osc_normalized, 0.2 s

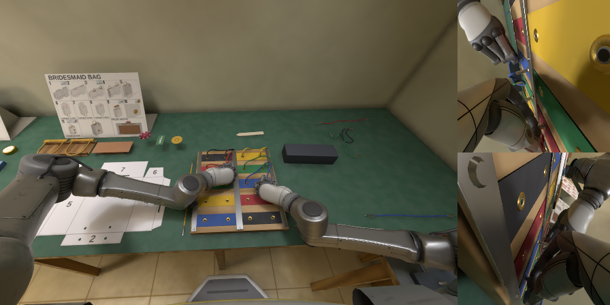R 496 -168 35, 86 -17 -47, 20 98 0, 0, tips 19 45 123, 19 60 123, 7 48 68, -11 47 60. L 566 -9 38, 87 -8 -48, 9 100 0, 0, tips 18 -44 123, 19 -59 124, 7 -47 75, -11 -44 67. Base. Head -2 49. Camera 130 -3 629, 66 -3 -75, -4 -100 0

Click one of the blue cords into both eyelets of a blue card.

[0.000, 0.000, 0.000, 0.000, 0.000, 0.000, 1.00, 0.000, 0.000, 0.006, 0.000, 0.000, 0.000, 0.000, 0.000, 0.000, 0.000, 0.000, 0.000, 0.004, 0.000, -0.016, 0.000, 0.000, 0.000, 1.00, 0.001, -0.017, -0.004, 0.000, 0.015, -0.007, 0.000, 0.000, 0.000, 0.000, 0.000, 0.000, 0.000, 0.000, 0.000, 0.000, 0.000]
